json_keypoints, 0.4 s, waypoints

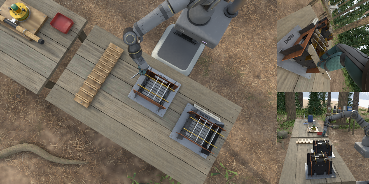R 567 -119 972, 30 0 -95, 28 96 8, 0, tips 13 35 104, 17 44 105, 2 44 105. Base. Camera 791 -4 1919, -12 -7 -99, -51 86 0
{"arm": {"points": [531.3, -118.1, 1086.5, 564.1, -128.2, 971.1, 569.8, -109.1, 972.8], "thumb": [13.0, 35.4, 104.0], "index": [17.3, 44.2, 104.8], "middle": [1.9, 43.5, 105.2]}, "base": [0.0, 0.0, 0.000]}

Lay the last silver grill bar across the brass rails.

{"arm": {"points": [555.4, -78.6, 1084.5, 589.8, -77.4, 969.2, 589.0, -57.5, 970.8], "thumb": [16.3, 67.3, 84.2], "index": [15.6, 23.4, 93.0], "middle": [4.6, 30.9, 97.6]}, "base": [0.0, -0.1, 0.000]}
